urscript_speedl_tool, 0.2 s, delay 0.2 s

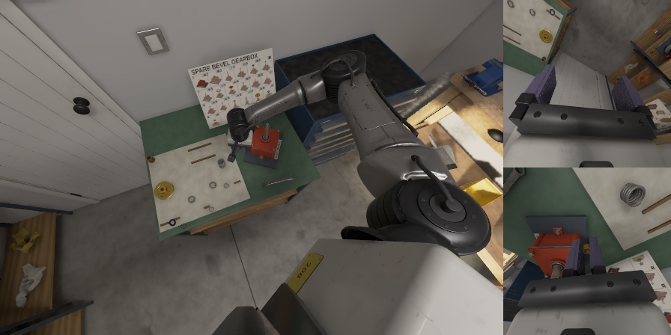R -45 646 354, 0 100 -1, -100 0 9, 12. L -510 194 -105, 0 100 0, -71 0 -71, 94. Base. Head -45 68. Camera 1626, 0 93 37, 100 0 0

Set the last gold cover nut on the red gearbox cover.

speedl(in_tool([-0.069, -0.062, 0.036, 0.04, -0.04, -0.12]), a=5) # right
rq_move(236) # right
speedl(in_tool([0.000, 0.000, 0.000, 0.00, 0.00, 0.00]), a=5) # left
rq_move(0) # left
set_base([0.000, 0.000, 0.00])
set_head([0.00, 0.00])
